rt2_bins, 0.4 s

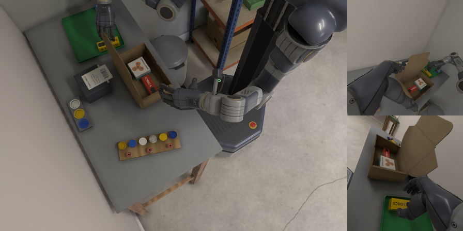R 455 -403 887, 3 8 -100, 53 84 9, 52, tips 15 13 125, 21 80 126, 4 81 125, -13 81 121, -28 83 109. L 399 59 1096, -21 -75 -62, -95 31 -4, 96, tips 15 12 123, 21 -106 124, 4 -106 125, -13 -107 122, -28 -104 102. Base. Camera 657 458 2026, -18 -31 -93, -85 53 -1

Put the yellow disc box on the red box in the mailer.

0 148 120 118 130 124 184 115 128 128 128 128 128 128 128 128 128 128 128 128 128 128 128 128 128 128 128 128 128 0 128 128 128 128 128 128 128 128 128 128 128 128 128 128 128 128 128 128
